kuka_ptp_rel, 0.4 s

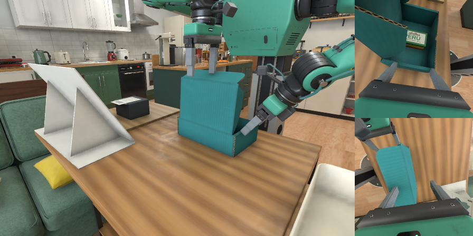R joints 98 3 -102 85 -81 79 -14, 550 109 243, 1 0 -100, 100 8 1, 88. L joints 72 68 -105 117 96 -37 134, 447 232 78, 6 -58 -81, -99 -12 1, 90. Torso joints 706. Base. Camera 957 504 303, -58 -74 -35, -78 62 -2

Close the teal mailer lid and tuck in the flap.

R: PTP_REL {A1 -3.35, A2 0.68, A3 -3.78, A4 9.48, A5 -5.70, A6 -4.95, A7 9.44}
R: GRIP(88.1)
L: PTP_REL {A1 -0.01, A2 -0.04, A3 0.01, A4 -0.07, A5 0.07, A6 -0.01, A7 -0.06}
L: GRIP(90.0)
